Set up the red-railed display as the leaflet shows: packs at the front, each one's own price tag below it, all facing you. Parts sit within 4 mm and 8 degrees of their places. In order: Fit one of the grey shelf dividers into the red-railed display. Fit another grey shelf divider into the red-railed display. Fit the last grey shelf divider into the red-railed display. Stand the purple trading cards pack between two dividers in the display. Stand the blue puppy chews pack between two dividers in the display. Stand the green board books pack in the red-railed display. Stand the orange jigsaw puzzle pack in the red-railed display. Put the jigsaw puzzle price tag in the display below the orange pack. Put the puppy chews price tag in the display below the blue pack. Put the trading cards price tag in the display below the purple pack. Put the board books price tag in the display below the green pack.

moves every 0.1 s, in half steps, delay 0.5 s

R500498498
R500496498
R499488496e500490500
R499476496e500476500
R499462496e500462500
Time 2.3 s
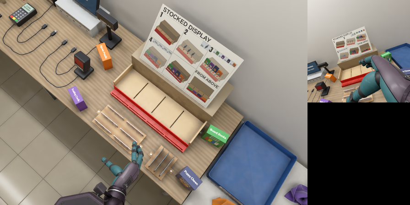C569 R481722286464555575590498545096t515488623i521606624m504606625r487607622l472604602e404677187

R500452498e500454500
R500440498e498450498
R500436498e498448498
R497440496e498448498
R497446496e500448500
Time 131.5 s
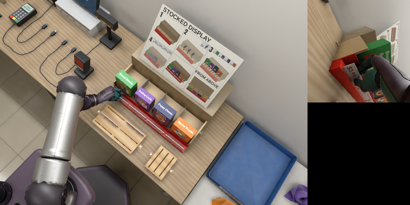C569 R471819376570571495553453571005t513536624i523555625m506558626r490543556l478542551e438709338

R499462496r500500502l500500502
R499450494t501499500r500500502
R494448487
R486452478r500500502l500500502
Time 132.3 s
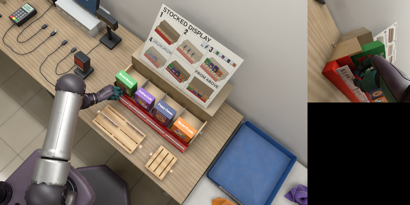C569 R470813375570571495553453571009t515535624i523558625m506559625r490542562l478540556e438704338

R518454408504504497500l501499501
R520456396504504497500r500499501
R521458387506504497500
R521460385503504495500r500499501
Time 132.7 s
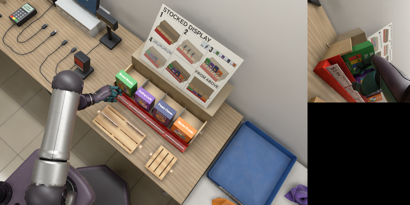C569 R468805371570571495553453571033t515523624i523571625m506571625r490542564l478540558e438696337

R521460389503504495500
R520456396503504495500
R517454412504504497500
R512456435e514472488
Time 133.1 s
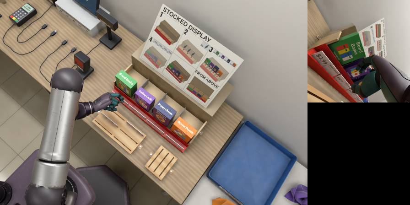C569 R471797356571571496553451569040t515519624i523574625m506574625r490541565l479539559e440688335

R508464462
R503478481
hold
hold
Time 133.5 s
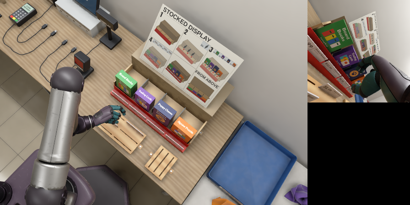C569 R474790338572569496553448567040t515519624i523574625m506574625r490540566l479539559e441684334

R501500496
hold
hold
hold
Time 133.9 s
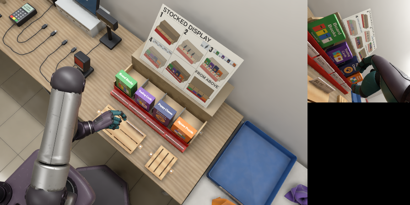C569 R475785331572569496554447566040t515519624i523574625m506574625r490540566l479539559e443679332

hold
hold
hold
hold
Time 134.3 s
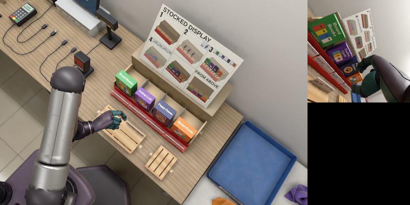C569 R476785331572569496554447566040t515519624i523574625m506574625r490540566l479539559e443679332

hold
hold
hold
hold
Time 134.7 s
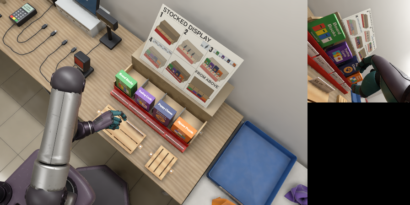C569 R476785331572569496554447566040t515519624i523574625m506574625r490540566l479539559e443679332

done
